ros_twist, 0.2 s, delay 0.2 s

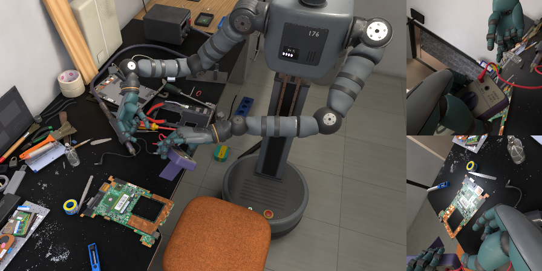R 403 -425 135, 47 83 -30, 59 -54 -60, 30, tips 15 16 124, 15 78 125, 7 43 74, -10 41 66, -21 39 60. L 446 -299 117, 56 -44 -70, -19 76 -63, 57, tips 20 -8 126, 23 -87 128, 3 -72 130, -12 -74 122, -38 -123 85. Camera 1020 -11 907, -64 -21 -74, -32 95 1

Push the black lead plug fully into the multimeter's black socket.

right_twist: {linear: {x: 0.008, y: -0.074, z: 0.014}, angular: {x: -0.56, y: 0.23, z: -0.34}}
right_gripper: {position: 0.030}
right_thumb: {thumb_x: 0.000, thumb_y: 0.000, thumb_z: 0.000}
right_index: {index_x: 0.000, index_y: 0.000, index_z: 0.000}
right_middle: {middle_x: 0.000, middle_y: 0.000, middle_z: 0.000}
right_ring: {ring_x: 0.000, ring_y: 0.000, ring_z: 0.000}
right_little: {little_x: 0.000, little_y: 0.000, little_z: 0.000}
left_twist: {linear: {x: 0.000, y: 0.000, z: 0.000}, angular: {x: 0.00, y: 0.00, z: 0.00}}
left_gripper: {position: 0.042}
left_thumb: {thumb_x: 0.000, thumb_y: 0.000, thumb_z: 0.000}
left_index: {index_x: 0.000, index_y: 0.000, index_z: 0.000}
left_middle: {middle_x: 0.000, middle_y: 0.000, middle_z: 0.000}
left_ring: {ring_x: 0.000, ring_y: 0.000, ring_z: 0.000}
left_little: {little_x: 0.000, little_y: 0.000, little_z: 0.000}
